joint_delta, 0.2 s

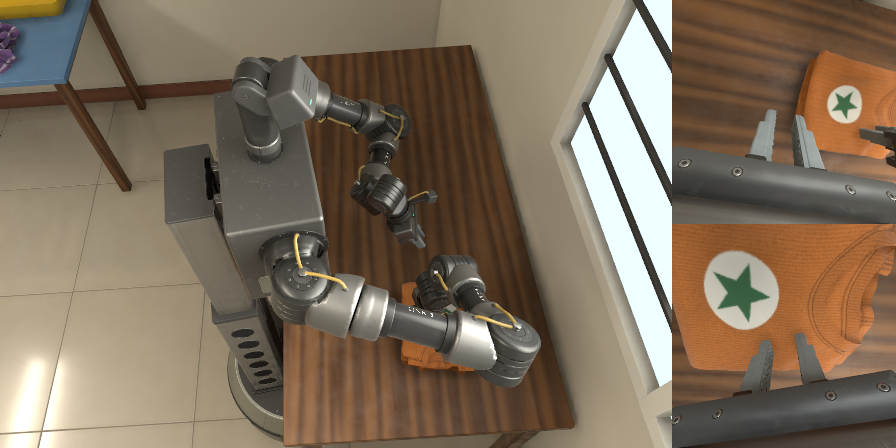R joints 81 29 -118 123 -66 -24 -5, 360 -205 92, 0 1 -100, 11 -99 -1, 27. L joints 53 8 -104 125 66 -114 -144, 390 -8 181, 42 -16 -89, -22 -97 7, 20. Torso joints 834. Base. Camera 95 -693 1427, 6 53 -85, 98 -18 -4

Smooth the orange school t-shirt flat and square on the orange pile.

R526496510528480520535500 L500500501499501500499500 B500500500
